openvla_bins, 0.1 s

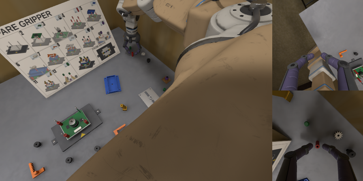R -22 -242 815, 0 50 87, 97 21 -12, 25, tips 0 -21 146, 0 20 146. L -464 394 235, 0 50 87, -22 -84 49, 18, tips 0 18 146, 0 -17 146. Base. Head -54 60. Camera 619, 0 -50 -87

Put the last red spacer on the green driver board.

128 128 128 128 128 128 50 128 128 128 128 128 128 128 128 128 128 128 128 37 128 128 128 128 128 128 128 128 128 128 128
